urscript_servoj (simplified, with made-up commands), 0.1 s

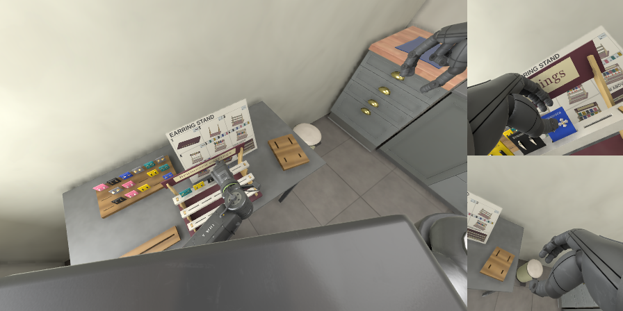R joints 75 105 -42 126 98 -81 26, 359 -401 1370, 0 0 -100, 100 0 0, 36, tips 13 15 104, 20 63 105, 5 63 105, -9 34 56, -18 32 50. L joints -5 -1 -51 98 -67 -72 89, 419 -17 973, 52 0 -86, -77 -43 -47, 19, tips 12 -24 105, 20 -55 105, 6 -55 105, -8 -34 53, -18 -33 48. Torso joints 921. Base. Camera 118 -12 1576, 51 -7 -86, -14 -99 0
right: servoj([1.3100, 1.8288, -0.7305, 2.1998, 1.7092, -1.4061, 0.4498])
right: rq_move(141)
right: set_thumb([0.013, 0.015, 0.104])
right: set_index([0.020, 0.063, 0.105])
right: set_middle([0.005, 0.063, 0.105])
right: set_ring([-0.009, 0.034, 0.056])
right: set_little([-0.018, 0.032, 0.050])
left: servoj([-0.0808, -0.0144, -0.8945, 1.7170, -1.1616, -1.2505, 1.5483])
left: rq_move(195)
left: set_thumb([0.012, -0.024, 0.105])
left: set_index([0.020, -0.055, 0.105])
left: set_middle([0.006, -0.055, 0.105])
left: set_ring([-0.008, -0.034, 0.053])
left: set_little([-0.018, -0.033, 0.048])
set_torso([0.921])
set_base([0.000, 0.000, 0.0000])

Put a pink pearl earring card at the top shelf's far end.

right: set_thumb([0.013, 0.014, 0.104])
right: set_index([0.020, 0.064, 0.105])
right: set_ring([-0.008, 0.034, 0.055])
right: set_little([-0.017, 0.032, 0.049])
left: servoj([-0.0830, -0.0145, -0.9121, 1.7435, -1.2137, -1.2701, 1.5281])
left: rq_move(194)
left: set_thumb([0.012, -0.023, 0.105])
left: set_ring([-0.008, -0.034, 0.055])
set_base([0.000, 0.000, -0.0002])
